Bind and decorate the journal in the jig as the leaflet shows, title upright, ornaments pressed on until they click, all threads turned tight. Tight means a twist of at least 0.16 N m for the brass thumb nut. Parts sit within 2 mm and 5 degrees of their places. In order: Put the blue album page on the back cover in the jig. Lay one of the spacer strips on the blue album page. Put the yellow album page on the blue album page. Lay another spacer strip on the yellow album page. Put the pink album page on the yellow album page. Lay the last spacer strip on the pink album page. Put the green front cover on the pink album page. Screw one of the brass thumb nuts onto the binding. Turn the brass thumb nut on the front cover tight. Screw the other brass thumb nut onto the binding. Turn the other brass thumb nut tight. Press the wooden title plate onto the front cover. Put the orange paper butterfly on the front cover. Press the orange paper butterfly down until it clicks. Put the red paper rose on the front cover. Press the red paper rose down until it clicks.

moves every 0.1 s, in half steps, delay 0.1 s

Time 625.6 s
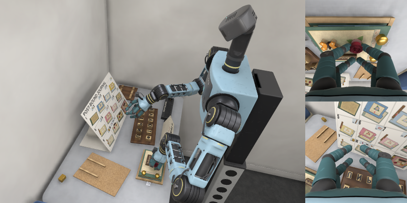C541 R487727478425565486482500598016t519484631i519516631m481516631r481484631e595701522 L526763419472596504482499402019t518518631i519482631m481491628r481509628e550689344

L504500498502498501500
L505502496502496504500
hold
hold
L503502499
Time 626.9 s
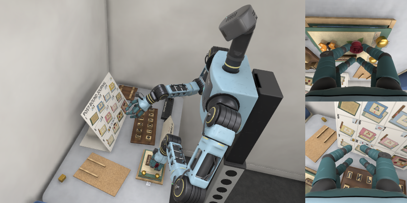C541 R487727478425565486482500598016t519484631i519516631m481516631r481484631e595701522 L526764419470595505483500401018t518518631i519483630m481491628r481509628e551689343

hold
Lt500495498i500506499
L503504499t500498500i500502500
L503502499t500501500i500499500m500499500r500501500
Lt500503500i500496500m500497500r500503500
Lt500505500i500494500m500494500r500506500
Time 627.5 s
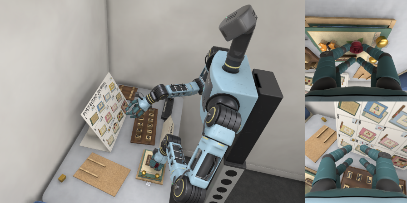C541 R487727478425565486482500598016t519484631i519516631m481516631r481484631e595701522 L527764419471595505483500401020t518519631i519483630m481491628r481509628e551689343

L501500498t500507500i500492500m500489502r500512502
L501496498t500507501i500492501m500489503r500512503
L501492498t501507500i500492501m500491502
L500486500t501502500i500497501m500494501r500506501
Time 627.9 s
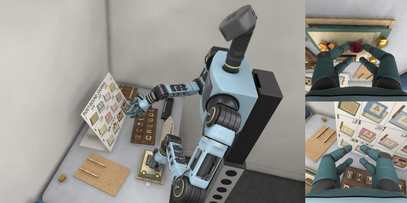C541 R487727478425565486482500598016t519484631i519516631m481516631r481484631e595701522 L527764419471595505483500401032t518525631i519476630m481482629r481518630e551689343

L502480501t500498500i500501500m500496501
L502474501r500502500
L502474501i500502500
L502478501
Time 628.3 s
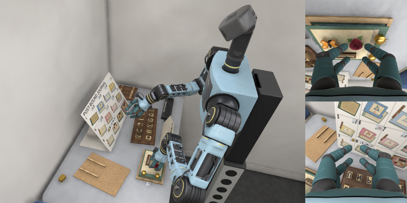C541 R487727478425565486482500598016t519484631i519516631m481516631r481484631e595701522 L527761419470595505483500401035t519526631i519474631m481476631r481524631e551688342

L503484499
hold
L501496498
hold
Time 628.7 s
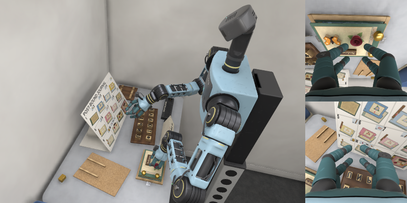C541 R487727478425565486482500598016t519484631i519516631m481516631r481484631e595701522 L527757419470595505483500401033t518525631i519475631m481476631r481524631e550688342

hold
Lt500496500i500505500m500505500r500496500
L502500501499500497500
L502500501499500493500t500495500i500505500m500505500r500496500
L499500502499500490500t500496500i500505500m500505500r500496500
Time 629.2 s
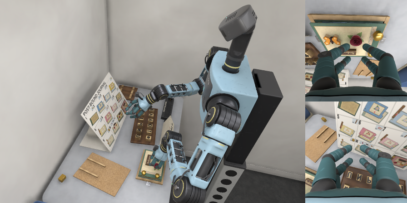C541 R487727478425565486482500598016t519484631i519516631m481516631r481484631e595701522 L527757419471596505483500401026t518522631i519479631m481479631r481521631e550688342

L497502501497500489500t500496500i500505500m500505500r500496500
L497502501497500489500t500496500i500505500m500505500r500496500
L497502501498500487500t500496500i500505500m500505500r500496500
L499500502498500487500t500496500i500505500m500505500r500496500
